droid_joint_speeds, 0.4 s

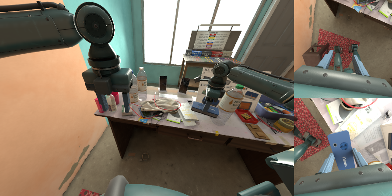R joints 81 75 -74 97 88 -96 154, 434 -432 178, 1 0 -100, 74 -67 0, 57. L joints 116 19 -88 101 117 -96 65, 366 16 324, -1 0 -100, -34 -94 0, 60. Torso joints 327. Base. Head -14 36. Camera 114 -21 531, 78 -20 -59, -24 -97 0

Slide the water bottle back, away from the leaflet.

[0.00, 0.00, 0.00, 0.00, 0.00, 0.00, 0.00, 0.59, 0.00, 0.00, 0.00, 0.00, 0.00, 0.00, 0.00, 0.45, 0.000, 0.047, -0.002, 0.027, 0.00, 0.00]
